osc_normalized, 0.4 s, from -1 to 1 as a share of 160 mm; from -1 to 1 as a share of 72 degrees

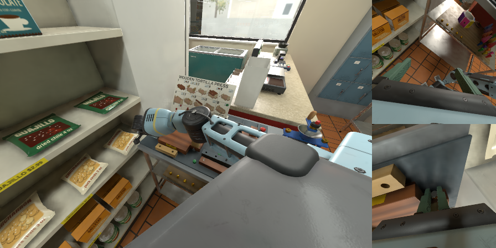R 664 -197 855, 30 -40 -87, 88 47 9, 16. L 188 209 778, 47 -57 -67, -63 -75 20, 110. Base. Head -34 41. Camera 121 -47 1420, 62 -42 -66, -56 -83 0

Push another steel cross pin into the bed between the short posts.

[0.010, -0.014, 0.000, -0.002, -0.004, 0.001, 0.43, 0.000, 0.000, 0.000, 0.000, 0.000, 0.000, -1.00, 0.000, 0.000, 0.000, 0.000, 0.000]
